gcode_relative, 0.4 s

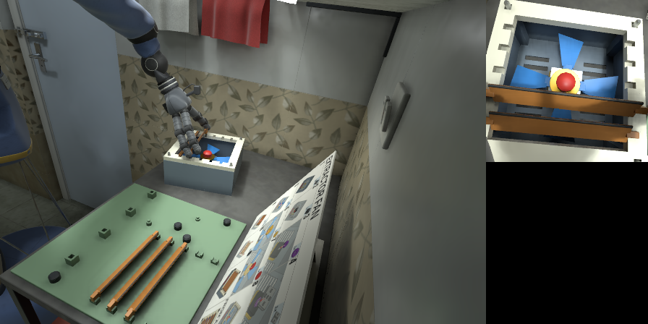R 595 -601 128, 36 -43 -83, -72 -69 4, 152, tips 0 -106 167, 15 102 171, -15 106 169. Base. Camera 143 -1279 521, 60 62 -50, 76 -65 11

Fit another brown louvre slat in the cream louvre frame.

G91 G1 X0.9 Y1.0 Z-1.3 A-0.1 B-0.1 C0.2 S152.3
